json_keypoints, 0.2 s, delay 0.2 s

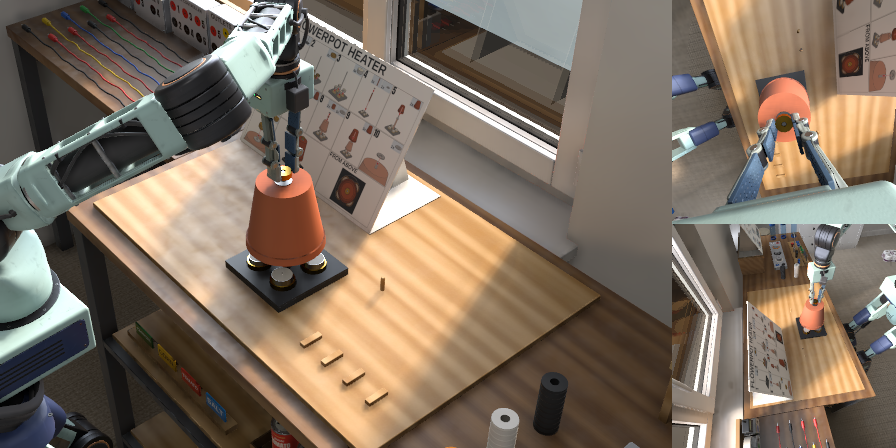R 528 -37 249, 0 0 -100, 100 0 0, 27. Base. Camera -378 -1082 1217, 55 56 -62, 71 -70 0
{"arm": {"points": [528.1, -37.3, 369.4, 504.3, -37.2, 249.5, 551.4, -37.4, 249.4]}, "base": [0.0, 0.0, 0.000]}

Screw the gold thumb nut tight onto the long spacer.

{"arm": {"points": [527.4, -38.0, 369.4, 508.7, -32.4, 249.5, 545.6, -43.5, 249.4]}}
